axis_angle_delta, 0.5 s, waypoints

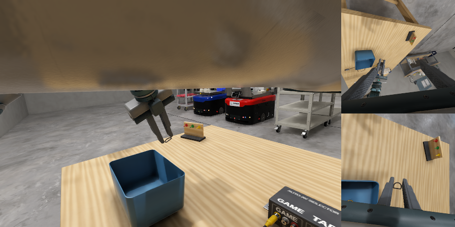R 635 63 123, 46 19 -87, 87 -27 41, 24. L 590 415 315, 46 -71 -54, 89 37 27, 128. Base. Camera 303 -338 306, 66 72 -21, 73 -68 -7

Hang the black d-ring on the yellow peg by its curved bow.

right position: 13.7 3.7 0.3; rotation: -0.45 -0.36 0.82 55.7; gripper: 2.3
left position: 0.0 0.0 0.0; rotation: 0.18 -0.96 -0.20 0.1
base: 0.0 0.0 0.0
